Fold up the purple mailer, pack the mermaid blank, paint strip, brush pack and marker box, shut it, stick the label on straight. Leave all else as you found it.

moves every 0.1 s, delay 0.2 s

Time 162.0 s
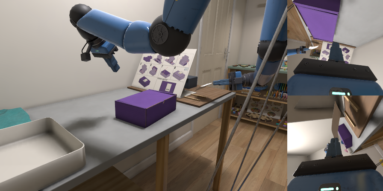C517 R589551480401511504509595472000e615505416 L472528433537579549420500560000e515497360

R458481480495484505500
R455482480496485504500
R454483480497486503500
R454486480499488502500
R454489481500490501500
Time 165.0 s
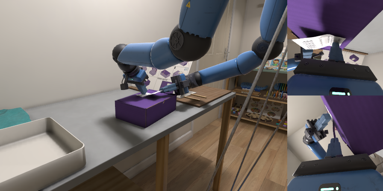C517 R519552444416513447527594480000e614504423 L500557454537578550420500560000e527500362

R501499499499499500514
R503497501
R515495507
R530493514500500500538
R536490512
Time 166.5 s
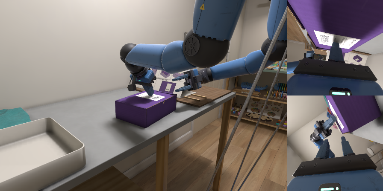C517 R535547448416513447528594480040e619505417 L508557447537579550420499560000e534503355

L504490497
L515491489
L524498482
L518506487
L507512495
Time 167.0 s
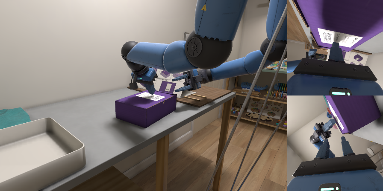C517 R535547449416513447528594480040e618505417 L512555444537579549420500560000e538504349

L500510500
L498501501500500500540
L497481500
L494459499
L486451494
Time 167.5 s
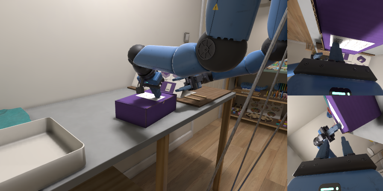C517 R535547449416513447528594480040e619505417 L516557442537579550420500560000e540504347

L478453489
L473456488
L473460489
L483475494
L494492498
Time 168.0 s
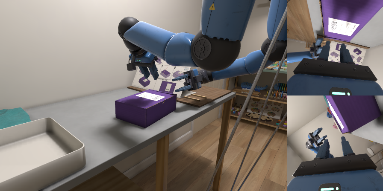C517 R535547449416513447528594480040e619505417 L507534438536579550420499559040e536504349

hold
hold
hold
hold
R503479507500500500510
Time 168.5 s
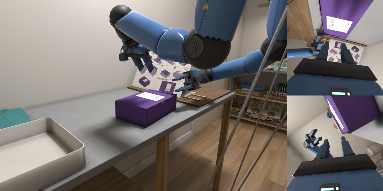C517 R535547449416513447528594480040e619505417 L502527436536579550420500560040e534503351

R506458514
R508452516
R508456514
R505473508
R502491503
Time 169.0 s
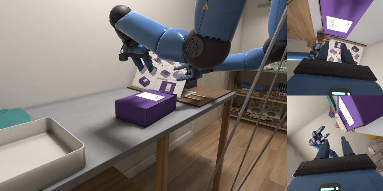C517 R538530454416514447528594480047e619504414 L502527436537579550420500560040e534503351

hold
hold
hold
R500499499
hold
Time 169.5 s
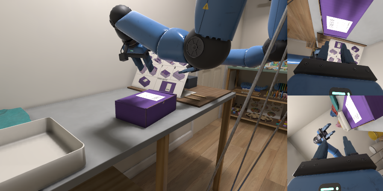C517 R539526456416513447528594480050e619504415 L502527436536579550420500560040e534503351

hold
hold
hold
hold
R500500500
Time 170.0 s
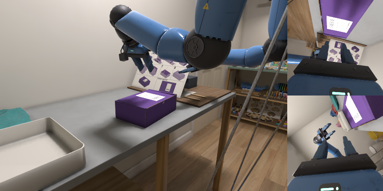C517 R539526456416513447528594480050e619504415 L502527436536579550420500560040e534503351

hold
hold
hold
hold
hold
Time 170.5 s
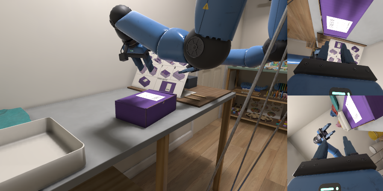C517 R539526456416513447528594480050e619504415 L502527436536579550420500560040e534503351

done
